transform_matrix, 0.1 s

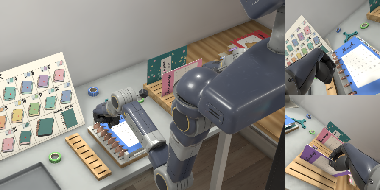R 482 -249 948, 11 0 -99, 99 -1 11, 0, tips 15 41 124, 24 53 125, 5 53 125, -10 40 60, -21 39 54. L 536 176 907, 0 0 -100, -100 1 0, 0, tips 21 -44 80, 18 -47 124, 6 -44 75, -10 -40 66, -22 -38 60. Base. Camera -526 851 2049, 62 -48 -62, -59 -81 3
right matrix: 0.005 0.994 0.105 0.482 1.000 -0.005 0.004 -0.249 0.004 0.105 -0.994 0.948; gripper: 0.000; thumb: 0.015 0.041 0.124; index: 0.024 0.053 0.125; middle: 0.005 0.053 0.125; ring: -0.010 0.040 0.060; little: -0.021 0.039 0.054
left matrix: -0.006 -1.000 -0.002 0.536 -1.000 0.006 -0.002 0.176 0.002 0.002 -1.000 0.907; gripper: 0.000; thumb: 0.021 -0.044 0.080; index: 0.018 -0.047 0.124; middle: 0.006 -0.044 0.075; ring: -0.010 -0.040 0.066; little: -0.022 -0.038 0.060
base: 0.000 0.000 0.000

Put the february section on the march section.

right matrix: 0.004 0.994 0.107 0.482 1.000 -0.004 0.004 -0.249 0.004 0.107 -0.994 0.948; thumb: 0.017 0.060 0.116; index: 0.022 0.044 0.121; middle: 0.005 0.045 0.120; ring: -0.010 0.041 0.058; little: -0.021 0.040 0.053
left matrix: -0.005 -1.000 -0.002 0.536 -1.000 0.005 -0.002 0.176 0.002 0.002 -1.000 0.907; index: 0.017 -0.048 0.124; ring: -0.010 -0.041 0.066; little: -0.022 -0.039 0.060
